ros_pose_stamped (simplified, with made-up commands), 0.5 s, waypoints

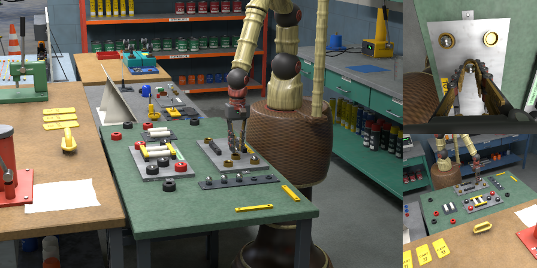R 364 261 63, 0 0 -100, 100 -5 0, 23. Base. Camera 1176 2330 832, -29 -91 -31, -95 31 0
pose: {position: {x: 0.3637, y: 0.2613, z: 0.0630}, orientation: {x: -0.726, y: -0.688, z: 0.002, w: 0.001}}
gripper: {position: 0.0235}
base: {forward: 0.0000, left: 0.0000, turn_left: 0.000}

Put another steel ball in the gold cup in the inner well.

pose: {position: {x: 0.3648, y: 0.2565, z: 0.0509}, orientation: {x: -0.725, y: -0.688, z: 0.004, w: -0.002}}
gripper: {position: 0.0185}
